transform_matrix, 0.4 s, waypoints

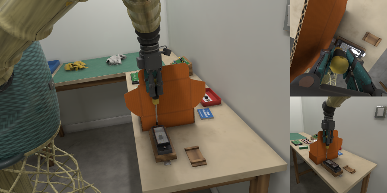R 566 -42 216, 1 6 -100, 13 -99 -6, 31. Camera 456 -809 549, 9 90 -42, 98 -15 -12
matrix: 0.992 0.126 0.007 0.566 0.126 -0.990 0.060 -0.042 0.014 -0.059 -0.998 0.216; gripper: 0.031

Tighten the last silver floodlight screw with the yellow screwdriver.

matrix: 0.992 0.124 0.007 0.567 0.124 -0.990 0.061 -0.042 0.014 -0.060 -0.998 0.213; gripper: 0.022
